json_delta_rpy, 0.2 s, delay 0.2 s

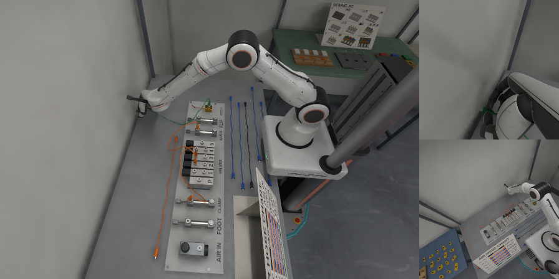R 830 -172 47, 46 3 -89, 15 -99 4, 0, tips 24 50 154, 28 77 156, 9 61 93, -14 58 83, -31 58 75. Base. Camera 460 617 903, -2 -60 -80, -100 -5 6

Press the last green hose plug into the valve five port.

{"arm": {"position": {"x": -20.5, "y": 9.2, "z": 6.9}, "rotation": {"roll": -2.6, "pitch": 4.3, "yaw": 11.9}, "thumb": {"thumb_x": 0.9, "thumb_y": 0.0, "thumb_z": -0.1}, "middle": {"middle_x": 0.0, "middle_y": 1.1, "middle_z": -0.4}, "ring": {"ring_x": -1.0, "ring_y": 1.6, "ring_z": -0.4}}}
